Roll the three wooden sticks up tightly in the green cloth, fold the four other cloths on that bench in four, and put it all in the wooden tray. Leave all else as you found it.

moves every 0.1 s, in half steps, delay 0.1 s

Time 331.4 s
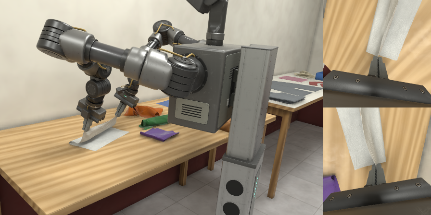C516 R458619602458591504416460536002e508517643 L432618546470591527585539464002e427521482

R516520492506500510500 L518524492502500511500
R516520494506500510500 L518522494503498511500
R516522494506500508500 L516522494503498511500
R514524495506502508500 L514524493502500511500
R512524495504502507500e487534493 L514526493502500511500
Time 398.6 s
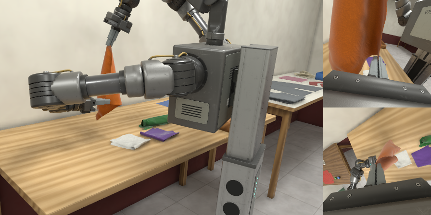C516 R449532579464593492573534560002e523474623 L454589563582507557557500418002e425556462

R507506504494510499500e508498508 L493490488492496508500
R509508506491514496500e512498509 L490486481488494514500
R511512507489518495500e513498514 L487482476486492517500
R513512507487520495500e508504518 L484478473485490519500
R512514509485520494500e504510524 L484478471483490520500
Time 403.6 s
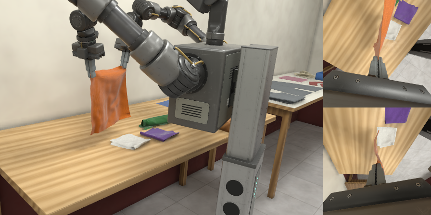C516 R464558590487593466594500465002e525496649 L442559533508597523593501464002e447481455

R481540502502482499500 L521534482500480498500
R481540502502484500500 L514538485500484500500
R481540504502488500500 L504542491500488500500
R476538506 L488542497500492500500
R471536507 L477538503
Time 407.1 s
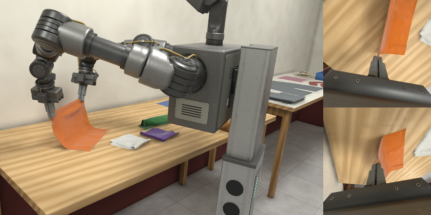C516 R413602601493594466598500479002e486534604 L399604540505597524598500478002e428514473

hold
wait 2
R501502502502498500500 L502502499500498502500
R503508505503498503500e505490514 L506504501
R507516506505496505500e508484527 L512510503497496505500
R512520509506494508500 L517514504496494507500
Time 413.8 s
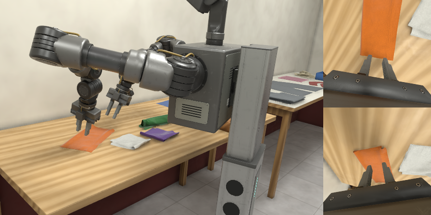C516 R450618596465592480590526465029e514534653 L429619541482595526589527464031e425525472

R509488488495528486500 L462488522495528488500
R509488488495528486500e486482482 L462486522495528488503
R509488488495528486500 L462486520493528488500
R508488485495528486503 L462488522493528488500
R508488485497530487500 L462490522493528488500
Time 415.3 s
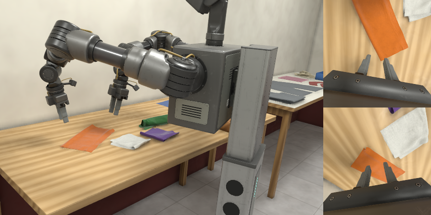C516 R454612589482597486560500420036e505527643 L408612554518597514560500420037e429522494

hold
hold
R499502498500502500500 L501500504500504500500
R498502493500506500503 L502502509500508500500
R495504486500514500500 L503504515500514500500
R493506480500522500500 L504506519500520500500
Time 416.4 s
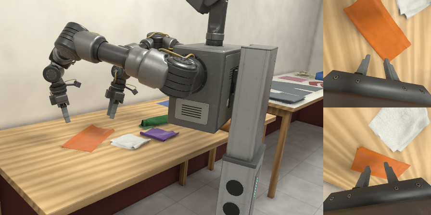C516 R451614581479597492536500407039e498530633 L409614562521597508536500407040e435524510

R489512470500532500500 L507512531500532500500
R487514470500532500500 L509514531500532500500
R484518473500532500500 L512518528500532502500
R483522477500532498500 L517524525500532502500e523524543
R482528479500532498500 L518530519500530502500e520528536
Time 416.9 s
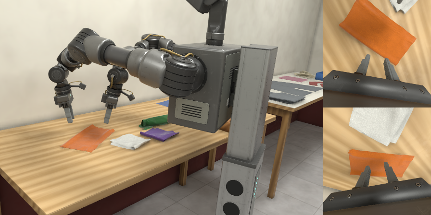C516 R448618574478598497511500401039e493532625 L411617569522598503511500401040e440529521

R480534481500532498500 L519534517501530502500e518528527
R479536485500530498500 L519536515501530504500e515526522
R481538485500528498500 L519538515501530504500e515532524
R484542488500524498500 L518542513499526504500e517532525
R490540491500516498500 L510540509500516502500e512528517
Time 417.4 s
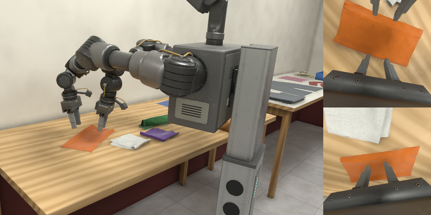C516 R443626570480598503484500401039e489539615 L416626573519598497484500401040e444536529

R495536497500508500500 L505536505500508500500
R498524500 L501524502
R500516500 L500516500
R500508500500500500500 L500508500
L500504500
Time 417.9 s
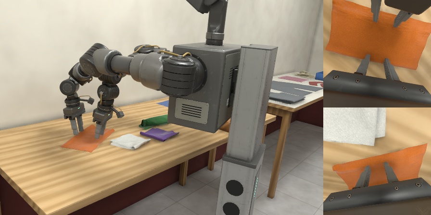C516 R442634569481598505477500403039e488545611 L417634575519598496476500403040e447542531

R502506499 L500506500
R502510500 L500510500
R502512500 L500512500
R500512500 L500512500
R500510500 L502510499
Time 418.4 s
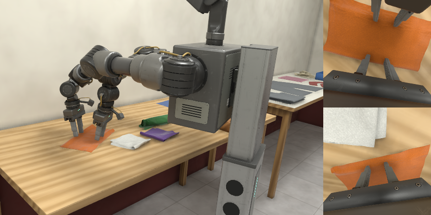C516 R442636569482598505477500403039e488546611 L417636575519598496477500403040e447543532

R500508500 L502508500
R500506500 L500506500
R500508500
hold
R500508500500500500495 L500506500500500500493
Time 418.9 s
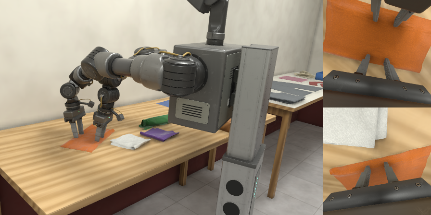C516 R442637569481598505477500403039e488547611 L417637575518598496477500403040e447545532

hold
R500508500500500500495
hold
R500508500500500498493 L500506500500500500494
hold
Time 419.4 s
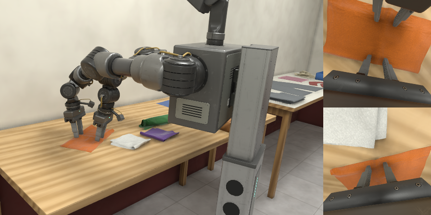C516 R442637569481598505476500403034e488547611 L417637575518598496477500403028e447545532

hold
hold
R500508502500500500494 L500506500499500498494
hold
L500506500500502500500
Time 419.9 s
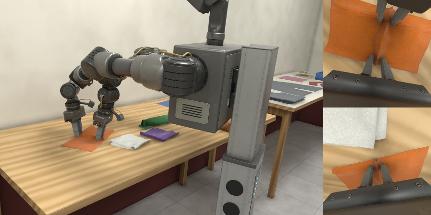C516 R442637569481598505476500403022e488547611 L417637575518598496477500403022e447545532

hold
hold
hold
R500508502500500500494 L500506500498500500495
hold
L500506500500500498494
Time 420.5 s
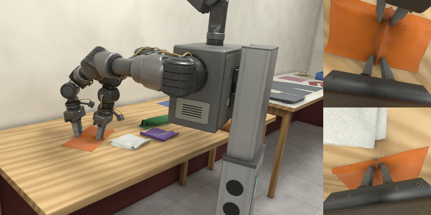C516 R442637569481598505476500403022e488547611 L417637575518598496476500403022e447545532

hold
R498508500
hold
R500508500500500500494 L498506500500500500495
hold
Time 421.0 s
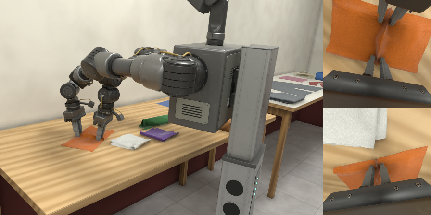C516 R442637569481598505476500403017e488547611 L417637575518598496476500403016e447545532

hold
hold
R500508502499500498496 L500506500498500500496
hold
hold
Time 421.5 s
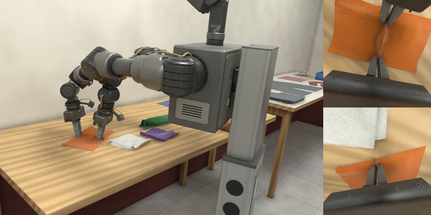C516 R442637569481598504476500403006e488547611 L417637575518598496476500403006e447545532

hold
L500506500500500500495
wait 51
R498506500 L498504500
R498504500 L498502500
R498502500 L498500500
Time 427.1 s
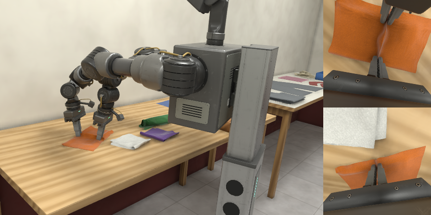C516 R442637569482598504476500403006e488547611 L417637575518598495476500403003e447545532

hold
R500500500500500500495 L500498500
R500498500 L500496500
hold
hold
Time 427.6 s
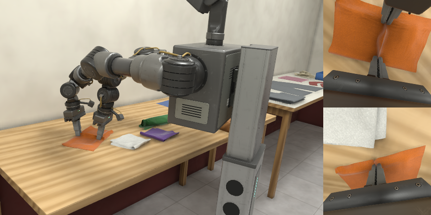C516 R442637569482598504476500403002e488547611 L417637575518598495476500403003e447544532

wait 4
R500496500 L500496500
R500490500 L502490500
R500480500 L500480500
R502472500 L500472498
R502462500 L500462498
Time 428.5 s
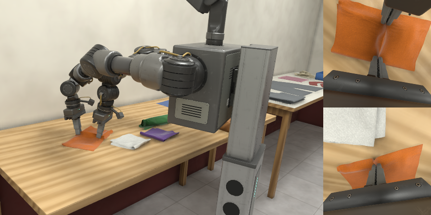C516 R442634569482598504476500403002e488546611 L417634575518598495476500403003e447542532

R500458500e499464504 L500456500
R500456500 L500454500
R500456500 L500456500
R500456500 L500456500
R500454500 L502456500
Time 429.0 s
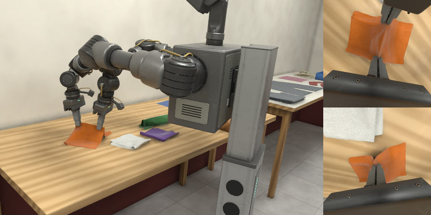C516 R442623569482598504476500403002e488538612 L417623575518598495476500403003e446534530

R500456500e502460499 L502454500
R500456500e505446497 L502456499
R500456498e505448495 L500454498
R502456499e507452498 L500456498
R500454500e508448494 L500454500
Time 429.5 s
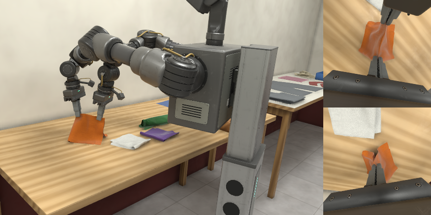C516 R442611569482598504476500403002e489525612 L417611574518598495476500403003e446524529

R500454502 L500456500
R500460500 L500460500
R500462498 L500462500
R500470500 L500470500
R500474500 L502476500
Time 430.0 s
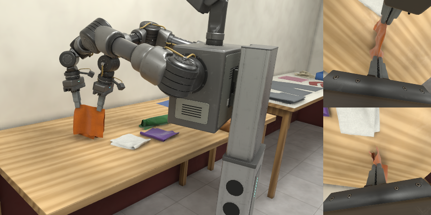C516 R442601569482598504476500403002e491517611 L417601574518598495476500403003e448518529

R500482500 L502484500
R500490500 L500490500
R500496500 L500494500
hold
hold
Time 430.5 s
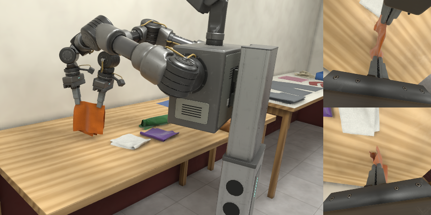C516 R442599569482598504476500403002e491515611 L417598574518598495476500403003e449516529

hold
hold
hold
hold
hold
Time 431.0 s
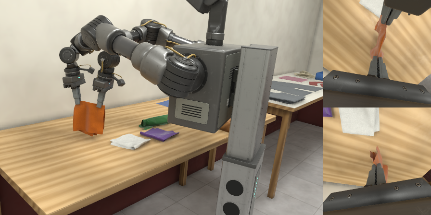C516 R442599569482598504476500403002e491515611 L417598575518598495476500403003e449516529

hold
hold
hold
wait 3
R500500502500496500500 L498500500500496500500
R497498505500492500500 L496500499500492500500
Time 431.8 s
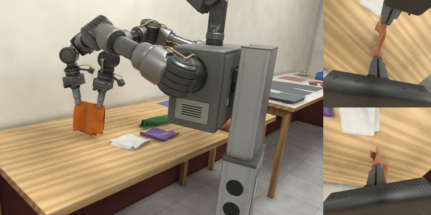C516 R442599569482598504476500403002e491515611 L417598575518598495476500403003e449516529

R492498508500486500500 L491498496500486500500
R487496511500482500500 L487496495500482500500
R482496514500476502500 L483496494500476500500
R479496518500472502500 L481496493500472500500
R479496520500470500500 L479496493500470500500
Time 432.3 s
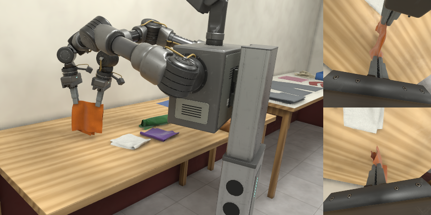C516 R439598571481598502489500401002e492515613 L415598574519598498489500401003e447517528

R479496520500472500500 L479496493500470500500
R479494520500472500500e505490505 L481496493500470500500
R479496518500470500500 L481496493500472500500
R479496518502470500500 L481496493500470500500
R479498518500470502500 L483496494500470500500
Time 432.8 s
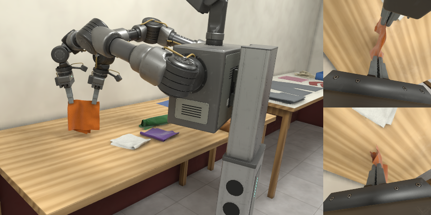C516 R434597576481598497515500401002e493514615 L410597572519598503515500401003e445520526

R477496517500470502500 L485498494500470500500
R477498519500470500500 L485498494500472500500
R475498517500472500500 L487498495500472500500e486496480
R475498517500472500500 L487496495500470500500
R476498515500472500500 L487496495500470500500
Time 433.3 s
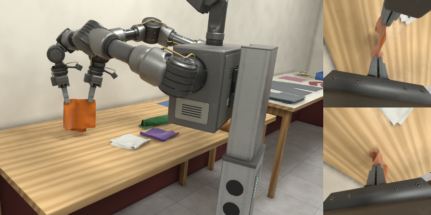C516 R427596581483598492542500409002e493514614 L405596570517598508542500409003e442520522

R475498517502470500500 L488498497500470500500
R477498519502470500500 L489500495500470500500e487498478
R475498517500470500500 L489500495500472500500e484496473
R476500515500472500500 L491500496502472500500e486494474
R476502515500472502500 L493500496500470500500
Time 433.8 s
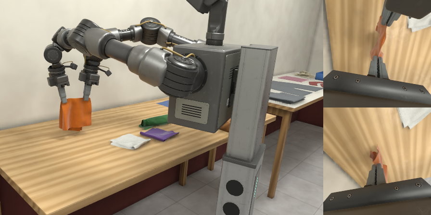C516 R421596585486598488564500423002e491515609 L402596569515598512564500423003e439520517

R478504515500472500500 L495502497500470500500
R478504515500470500500 L495504497500470500500
R476506513500470500500 L497504497500472500500
R477506511500472500500 L497506495500470500500e486498472
R479506511502472500500 L501508496500470500500
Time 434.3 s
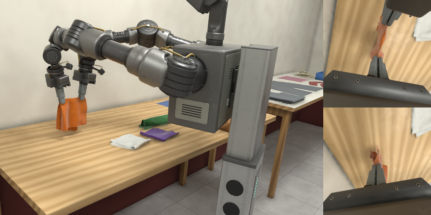C516 R415597588489598484581500442002e488520601 L401597568511598515581500442003e436521511

R481508510501470502500 L503510497502472500500
R488520507501472504500 L507518496501474502500
R495530505502476507500 L512528493503476505500
R508536500504486507500 L521532491502486507500
R522534493504494509500 L528534488504494509500
